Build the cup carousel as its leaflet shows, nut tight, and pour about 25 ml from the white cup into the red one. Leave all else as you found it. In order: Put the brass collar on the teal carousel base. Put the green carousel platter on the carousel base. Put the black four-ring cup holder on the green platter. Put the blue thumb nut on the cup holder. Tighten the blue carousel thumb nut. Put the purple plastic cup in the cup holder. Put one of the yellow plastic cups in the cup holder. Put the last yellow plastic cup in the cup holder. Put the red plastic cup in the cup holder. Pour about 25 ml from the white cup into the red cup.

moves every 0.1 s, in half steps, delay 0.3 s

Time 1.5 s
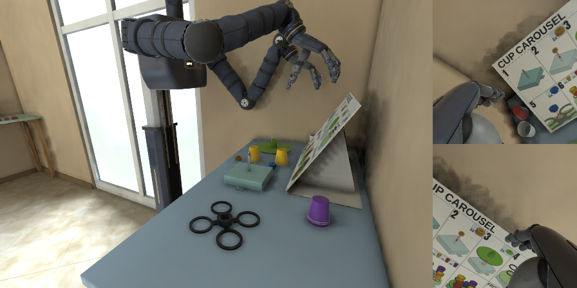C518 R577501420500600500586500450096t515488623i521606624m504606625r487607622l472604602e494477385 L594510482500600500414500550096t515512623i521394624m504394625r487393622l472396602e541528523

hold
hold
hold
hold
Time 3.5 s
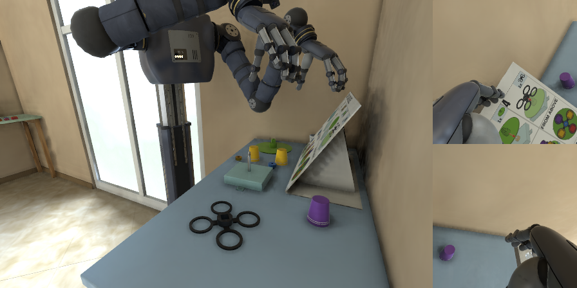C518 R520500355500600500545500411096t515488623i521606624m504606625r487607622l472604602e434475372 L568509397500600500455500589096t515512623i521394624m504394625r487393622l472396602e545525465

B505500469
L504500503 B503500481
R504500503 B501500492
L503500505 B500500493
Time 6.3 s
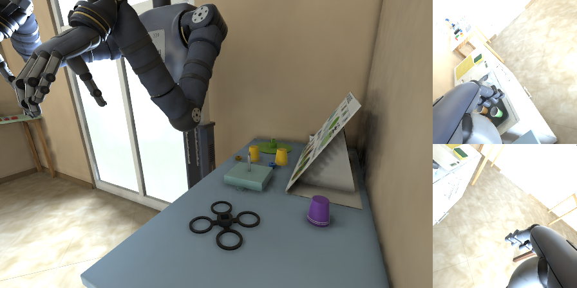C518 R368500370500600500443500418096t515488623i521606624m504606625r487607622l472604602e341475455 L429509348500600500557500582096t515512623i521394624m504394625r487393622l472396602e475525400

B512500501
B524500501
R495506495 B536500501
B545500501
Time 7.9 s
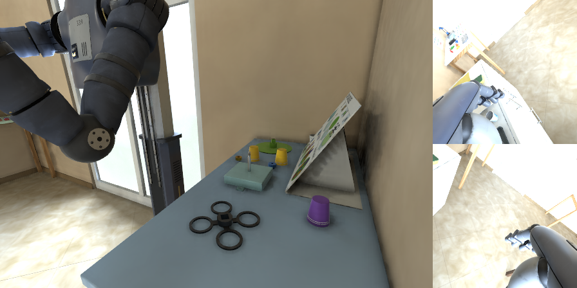C518 R329500315500600500443500418096t515488623i521606624m504606625r487607622l472604602e302475403 L389509293500600500558500582096t515512623i521394624m504394625r487393622l472396602e436525345

B499500510
B500500517
B500500524
L501502496 B500500530
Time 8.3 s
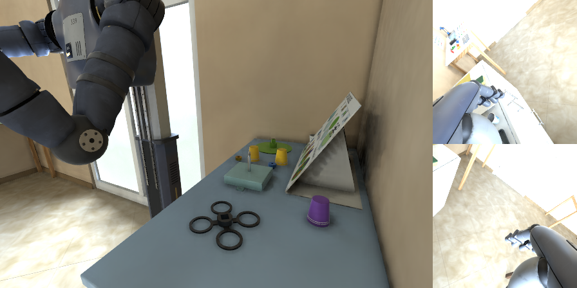C518 R331499315500600500444500417096t515488623i521606624m504606625r487607622l472604602e302475400 L391508293500600500556500583096t515512623i521394624m504394625r487393622l472396602e436525344

R502500498 B500500535
B500500541
L504498501 B500500546
B500500552
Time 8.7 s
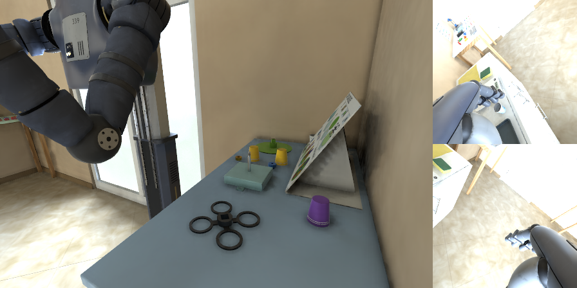C518 R344500305500600500452500412096t515488623i521606624m504606625r487607622l472604602e306475389 L406509290500600500548500588096t515512623i521394624m504394625r487393622l472396602e444525346

B500500557
R502500498 B500500561
L502500502 B500500565
B500500570
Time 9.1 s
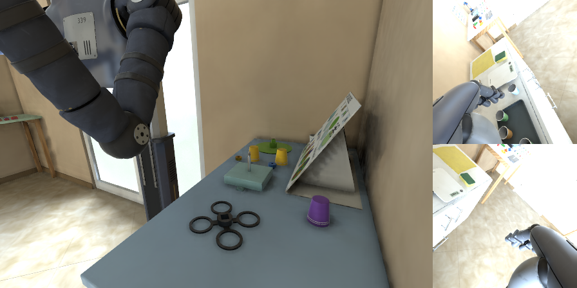C518 R363500296500600500465500406096t515488623i521606624m504606625r487607622l472604602e314475372 L427509289500600500535500594096t515512623i521394624m504394625r487393622l472396602e458525351

L502500502 B500500573
L502500500 B500500576
B500500578
B500500580
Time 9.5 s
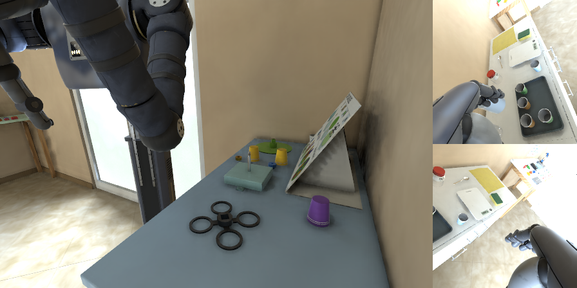C518 R394500287500600500486500401096t515488623i521606624m504606625r487607622l472604602e330475351 L457509294500600500514500599096t515512623i521394624m504394625r487393622l472396602e475525361

B500500582
R502498502 B500500584
B500500584
B500500584
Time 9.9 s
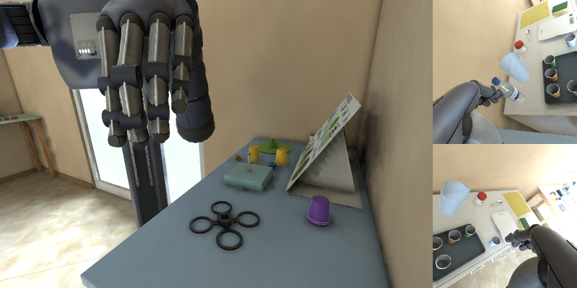C518 R430500285500600500510500401096t515488623i521606624m504606625r487607622l472604602e353475332 L490509307500600500490500599096t515512623i521394624m504394625r487393622l472396602e491525376

B500500584
B500500583
B500500582
B500500580
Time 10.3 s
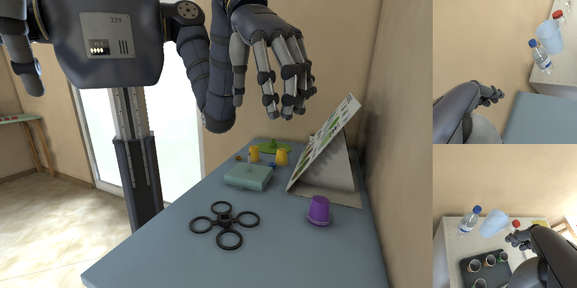C518 R473500294500600500538500408096t515488623i521606624m504606625r487607622l472604602e382474318 L524509333500600500462500592096t515512623i521394624m504394625r487393622l472396602e504525397

B500500578
B500500575
R498500500 B500500572
B500500568
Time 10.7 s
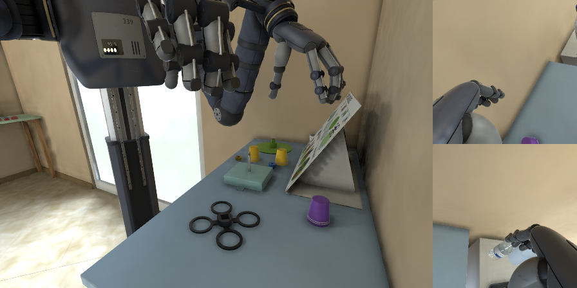C518 R502500309500600500557500418096t515488623i521606624m504606625r487607622l472604602e412474312 L543509358500600500443500582096t515512623i521394624m504394625r487393622l472396602e511525418

B500500563
B500500559
B500500554
B500500550
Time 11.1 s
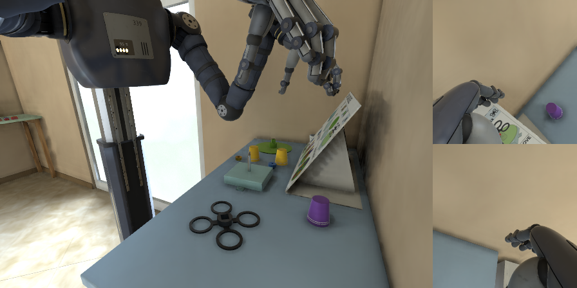C518 R527500329500600500573500432096t515488623i521606624m504606625r487607622l472604602e438474313 L557509385500600500427500568096t515512623i521394624m504394625r487393622l472396602e512525438

B500500544
L498498498 B500500538
R498500498 B500500532
L498500498 B500500527
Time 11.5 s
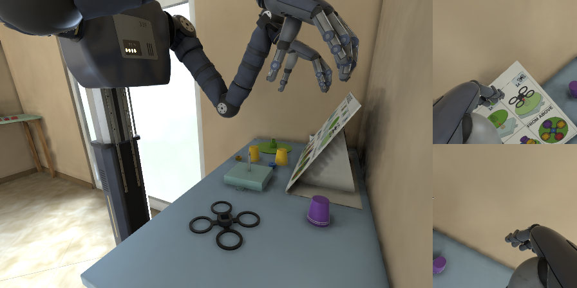C518 R543500349500600500584500445096t515488623i521606624m504606625r487607622l472604602e456474317 L563509409500600500416500555096t515512623i521394624m504394625r487393622l472396602e511525452

B500500521
B500500514
R496500497 L498500498 B500500507
hold
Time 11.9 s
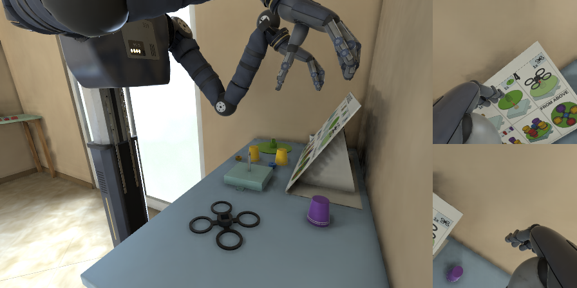C518 R549500357500600500587500451096t515488623i521606624m504606625r487607622l472604602e466475321 L565509419500600500413500549096t515512623i521394624m504394625r487393622l472396602e509525460

hold
R500498500
hold
hold
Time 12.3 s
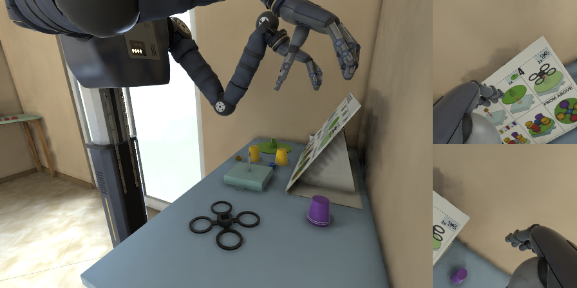C518 R549500358500600500588500452096t515488623i521606624m504606625r487607622l472604602e467475321 L564509420500600500412500548096t515512623i521394624m504394625r487393622l472396602e508525461

R500500500
hold
hold
hold
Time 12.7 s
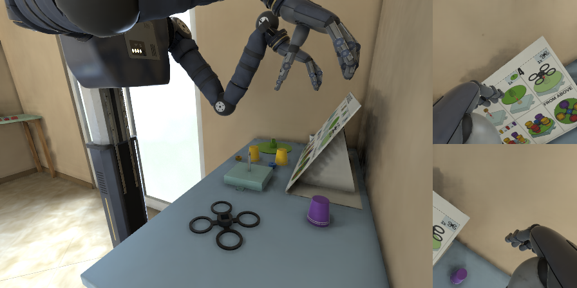C518 R549500359500600500588500452096t515488623i521606624m504606625r487607622l472604602e467474321 L565509421500600500412500548096t515512623i521394624m504394625r487393622l472396602e508525460

Li501500500r500507501l500501501
Li502500500m501500500r500533498l501518507
Lm502500500r502561474l505549500
Li502500500r502555453l507563474
Lr504531452l505544454
